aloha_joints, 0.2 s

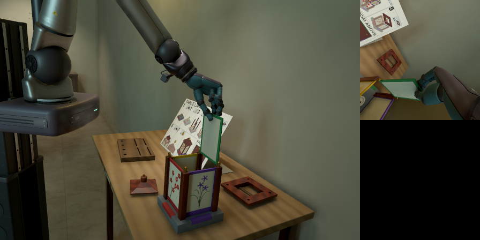R joints 21 23 36 122 58 -20 -102, 545 53 1123, 32 -40 -86, 82 57 4, 0, tips 15 39 124, 24 54 125, 7 54 126, -10 43 56, -22 42 51. Torso joints 832. Base. Camera 507 -671 1294, -8 96 -26, 99 10 7
[0.366, 0.407, 0.624, 2.121, 1.013, -0.351, -1.786, 0.00, 0.015, 0.039, 0.124, 0.024, 0.054, 0.125, 0.007, 0.054, 0.126, -0.010, 0.043, 0.056, -0.022, 0.042, 0.051, 0.832, 0.000, 0.000, 0.000]

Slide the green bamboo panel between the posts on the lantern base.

[0.373, 0.432, 0.635, 2.122, 0.974, -0.371, -1.759, 0.00, 0.016, 0.052, 0.120, 0.022, 0.049, 0.123, 0.006, 0.046, 0.122, -0.010, 0.043, 0.056, -0.022, 0.042, 0.050, 0.832, 0.000, 0.000, 0.000]
